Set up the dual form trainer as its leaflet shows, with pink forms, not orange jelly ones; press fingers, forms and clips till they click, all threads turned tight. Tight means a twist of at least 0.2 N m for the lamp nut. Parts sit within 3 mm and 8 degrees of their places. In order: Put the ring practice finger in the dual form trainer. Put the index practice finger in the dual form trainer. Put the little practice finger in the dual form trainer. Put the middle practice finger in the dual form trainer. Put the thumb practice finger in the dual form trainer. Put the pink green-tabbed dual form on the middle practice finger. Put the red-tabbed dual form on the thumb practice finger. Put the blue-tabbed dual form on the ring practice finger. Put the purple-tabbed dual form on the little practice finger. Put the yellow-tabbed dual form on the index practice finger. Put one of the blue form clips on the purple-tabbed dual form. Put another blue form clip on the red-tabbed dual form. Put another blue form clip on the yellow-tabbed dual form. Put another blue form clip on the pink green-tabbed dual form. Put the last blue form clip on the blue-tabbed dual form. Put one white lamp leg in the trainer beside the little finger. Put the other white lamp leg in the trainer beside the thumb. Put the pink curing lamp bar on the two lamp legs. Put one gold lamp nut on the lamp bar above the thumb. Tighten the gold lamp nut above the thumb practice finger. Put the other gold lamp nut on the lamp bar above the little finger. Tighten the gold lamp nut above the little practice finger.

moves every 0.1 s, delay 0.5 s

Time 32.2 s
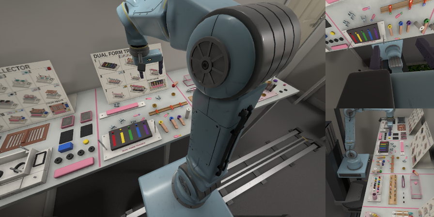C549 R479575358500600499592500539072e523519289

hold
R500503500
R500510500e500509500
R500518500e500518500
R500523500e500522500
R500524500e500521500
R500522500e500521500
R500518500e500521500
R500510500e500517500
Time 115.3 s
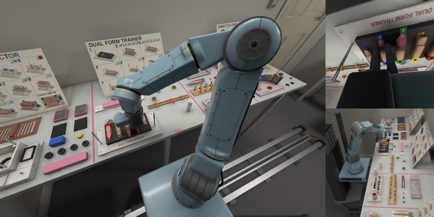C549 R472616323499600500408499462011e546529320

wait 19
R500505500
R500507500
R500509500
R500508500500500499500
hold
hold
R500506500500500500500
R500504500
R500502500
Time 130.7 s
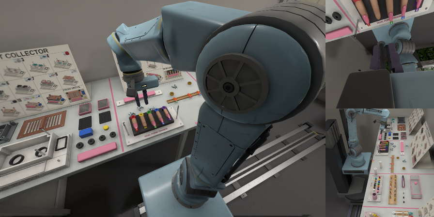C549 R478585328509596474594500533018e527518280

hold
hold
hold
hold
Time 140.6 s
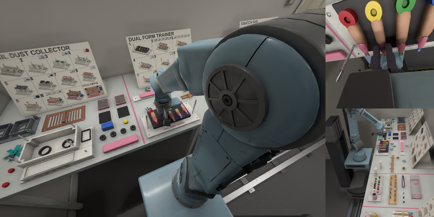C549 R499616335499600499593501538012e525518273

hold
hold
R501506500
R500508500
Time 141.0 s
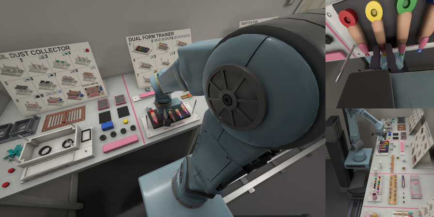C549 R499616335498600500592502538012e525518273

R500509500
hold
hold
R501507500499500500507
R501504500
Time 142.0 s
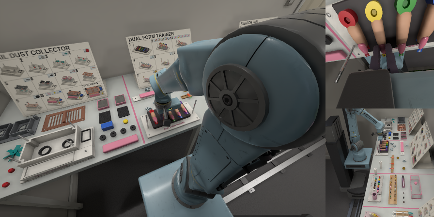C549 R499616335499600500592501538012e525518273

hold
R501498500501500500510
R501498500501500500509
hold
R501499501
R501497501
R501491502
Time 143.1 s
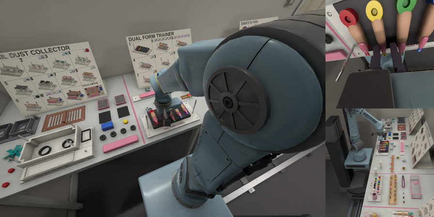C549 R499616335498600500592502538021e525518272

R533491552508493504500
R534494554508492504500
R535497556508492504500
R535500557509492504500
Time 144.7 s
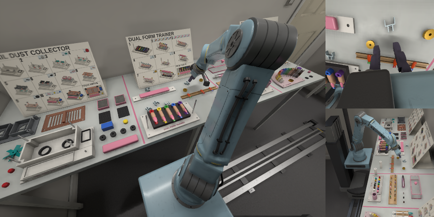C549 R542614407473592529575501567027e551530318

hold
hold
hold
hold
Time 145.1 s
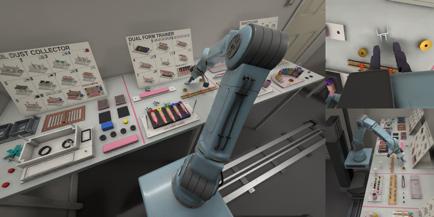C549 R543619411471591530573501568027e554533323

R499504501
R497509502
R496515505
R496517507
R497515506
R497509504501500500500
hold
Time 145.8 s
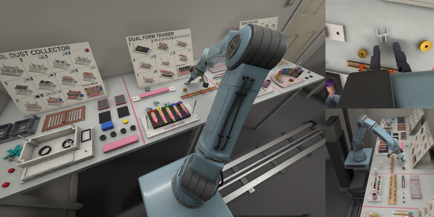C549 R542620412471591530573501568027e554533324

R500502500
hold
R500500500500500500481
hold
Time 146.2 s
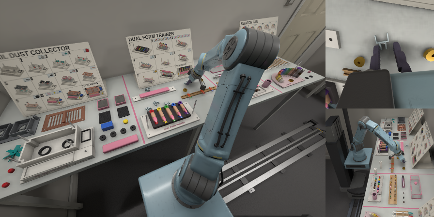C549 R541626414471591530573501568027e555536328

hold
hold
hold
hold
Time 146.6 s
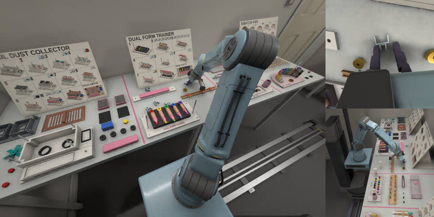C549 R541627414471591531573501568027e555536329

hold
hold
R500495500
R500489498499500500500
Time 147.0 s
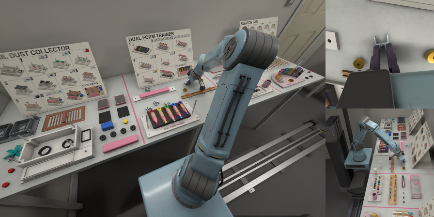C549 R541627414471591531573501568013e555536329

R498482491495502496500
R496478480489503491500
R492476465481505484500
R491478453474507479500
R489480447471508477500
R491482447471508478500
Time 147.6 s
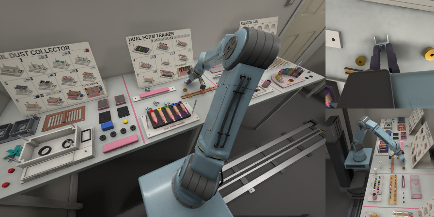C549 R541624414471591530573501568013e554535328

R491484449470507479500
R489486448469507480500
R488488448468508481500
R487490446466508482500
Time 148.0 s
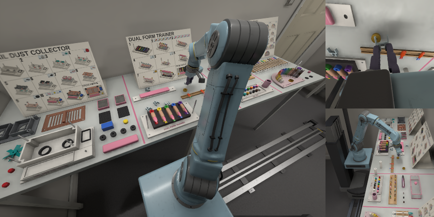C549 R537614397497600501579502561013e540529322

R486492447465508483500
R487497454469507485500
R490502464476506489500
R493507477485504493500
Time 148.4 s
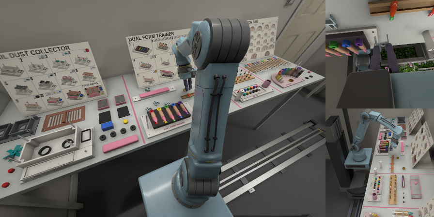C549 R533607374524587458586501551013e530528321

R497508489492502497500
R499505496
hold
R500500500
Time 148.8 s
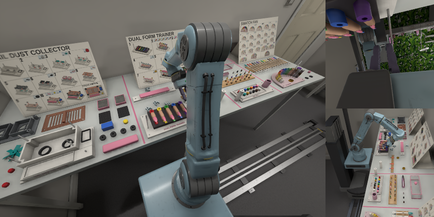C549 R527604353535552422591501541013e524531326

hold
hold
hold
hold
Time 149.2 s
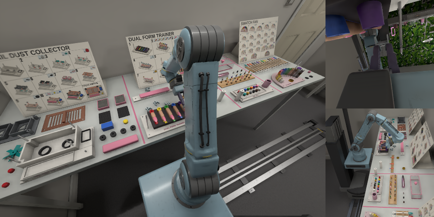C549 R526607349535541416592501538013e523533329

R500503500
R499507500
R499508500
R500508500
R500508500
R500508500
R500506500
R500504500
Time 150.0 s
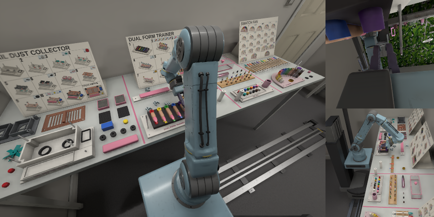C549 R526608349535542416592501538013e522534330

R500505499501500501500
R500506499502500502500
R501507499
R501509498501499502500
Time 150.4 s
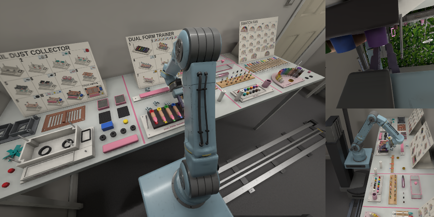C549 R526612349535541416592501538013e522535332

hold
R501508498501500502500
hold
hold
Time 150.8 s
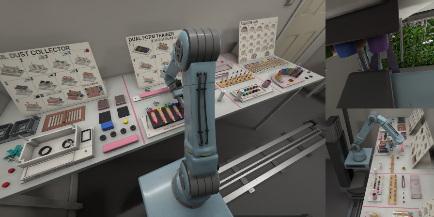C549 R526613349534543416592501538013e522535332

R501504499500500501500
R500501499
R500499500500500501500
R500498500499500500500
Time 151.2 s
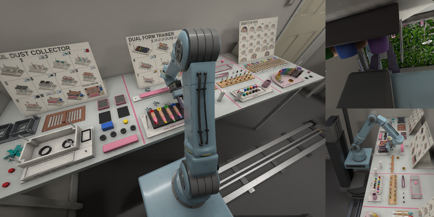C549 R526613349535543417592501539014e522536333

hold
hold
R500498500500500499510
R500498500500500499507
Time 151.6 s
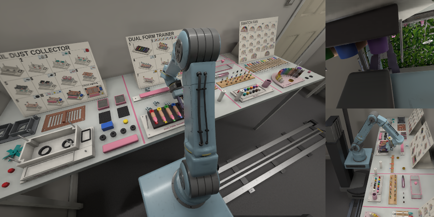C549 R526613349534543416592501538013e522536332

hold
hold
R500500500
R498496502
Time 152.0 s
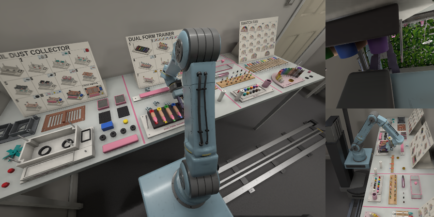C549 R526613349534542416592502538013e522536332

R496491505500499500507
R491486510501499501500
R486484515502497501500
R474487521506493503500
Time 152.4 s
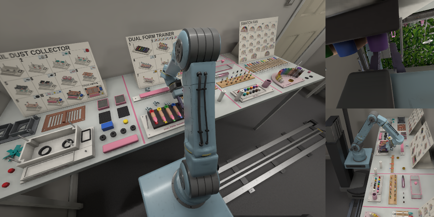C549 R526612349534542416592501538021e522535332

R461493525509488505500
R451501527512484507500
R447507527513483508500
R445512526513482510500
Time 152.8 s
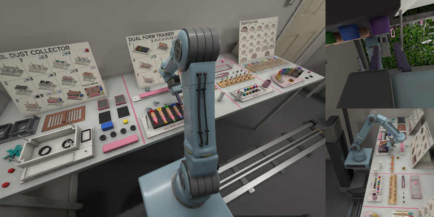C549 R523608352535543417592501540028e521535331

R447516525513482511500
R455519519511484511500e486510508
R466521513508487509500
R482518506505492506500
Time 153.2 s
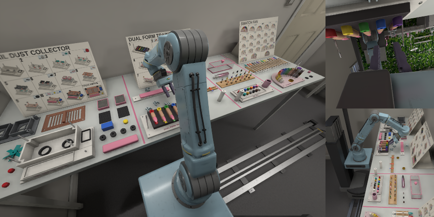C549 R505606363546558433582501557028e514536332

R494514500503496503500
R500508499
hold
hold
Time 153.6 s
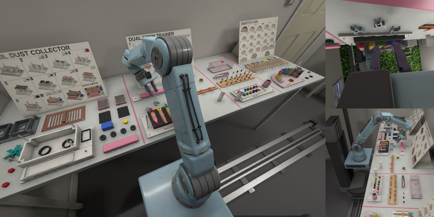C549 R484613372550575456565501576028e506541335

hold
hold
hold
hold
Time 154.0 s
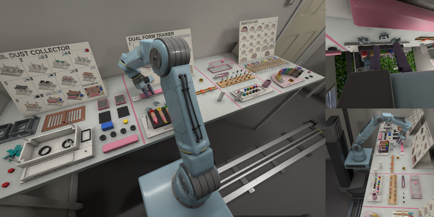C549 R481618373549578462560501580028e504542336

R503505498
R506510495
R509514493
R511517493
R510515495
R507509497
R503504498
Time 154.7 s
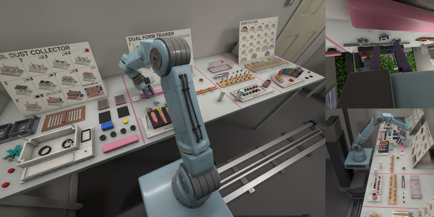C549 R482619372549578462561501580028e505542336

hold
hold
R500500500500500500481
hold
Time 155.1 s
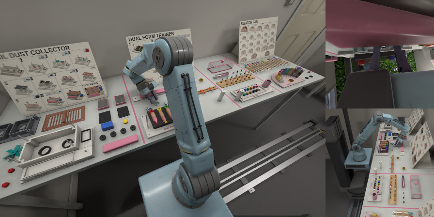C549 R486626370549578462561501580028e506542336

hold
hold
hold
hold
hold
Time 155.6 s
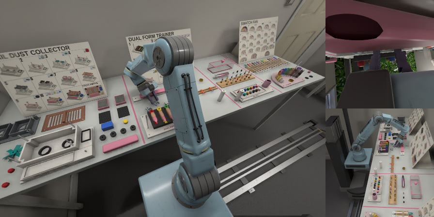C549 R487626369549578462561501580027e507541336

R500500500500500500490
hold
hold
hold
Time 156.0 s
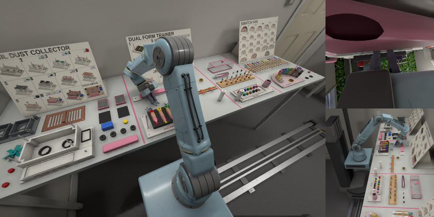C549 R487626369549578462561501580013e507541336

hold
R500494500
R500489500501502501500
R499487498503508503500
R498488497504516505500
R497489495507525507500
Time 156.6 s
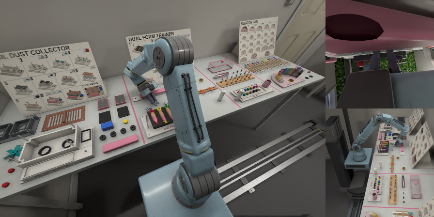C549 R487626369549578462561501580013e507541336

R497489495511532508500
R496490494514537508500
R496491495515539506500
R497491495516539504500
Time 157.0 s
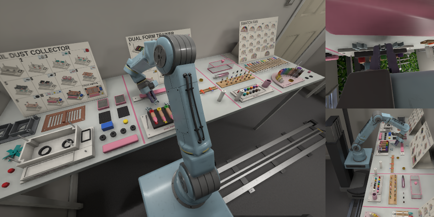C549 R486622369545580461565501576013e508539334

R498491496517540501500
R499492496517539498500
R500493496517538497500
R501494496515536495500
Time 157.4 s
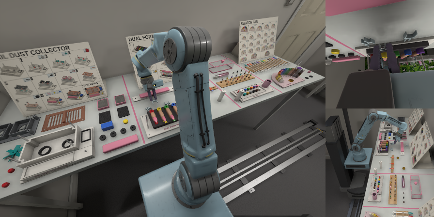C549 R485618367517590460592500540013e515533326

R501494496512534493500
R502494496511533492500
R503494495510532491500
R503495494509533489500
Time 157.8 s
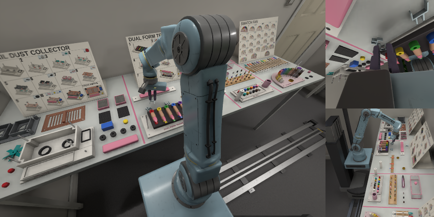C549 R484614365497598481598499481013e519525310

R504495492508535487500
R505494491507537486500
R505494490504538484500
R505495488502540483500
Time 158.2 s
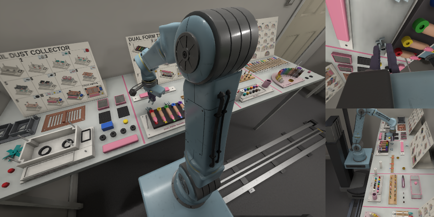C549 R485611363503600502575499434013e519521299

R505495486500541482500
R505494485497540483500
R504495483494540484500
R504496480492540484500
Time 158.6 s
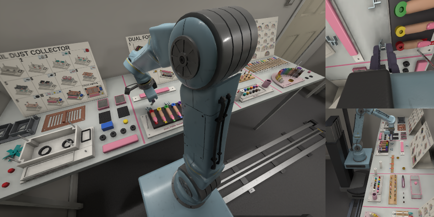C549 R486609360524597508533499405013e516521297

R503497479490539486500
R503497477488538488500
R503499476488534491500
R504502476490527493500
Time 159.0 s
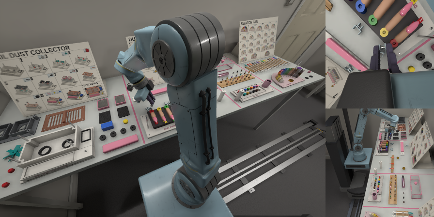C549 R489606354548587485473499404013e508524303

R505504481493518496500
R504504486497508499500
R502502492499503500500
hold
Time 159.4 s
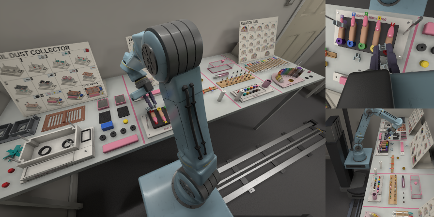C549 R490605345545571445423499436013e504528311

hold
hold
hold
hold
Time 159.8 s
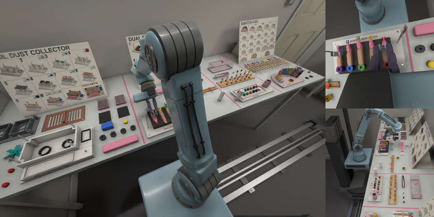C549 R492606336531561427408500461013e505528312

hold
R500503500
R500506500500500499500
R500507500
R500508500
R500508500
R500507500
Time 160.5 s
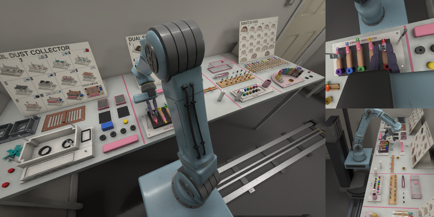C549 R492606336530561427408500462013e505528311

R500506499
R500505499
R501506500501500500500
R501506499
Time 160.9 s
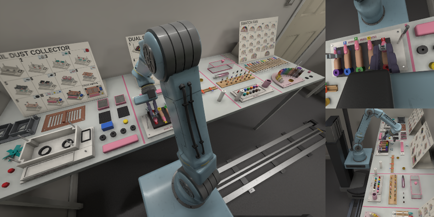C549 R492609336531561427408501462013e504529313

R501508498502500500500
R502510498
R502510498502500499500
hold
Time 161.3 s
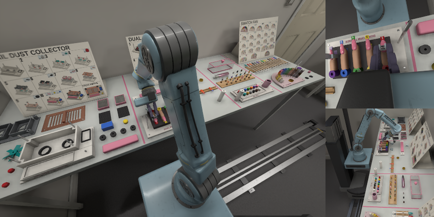C549 R492612335531561427408501462013e503529314

hold
R502506498501499500500
R501502499
R501500500500500499500
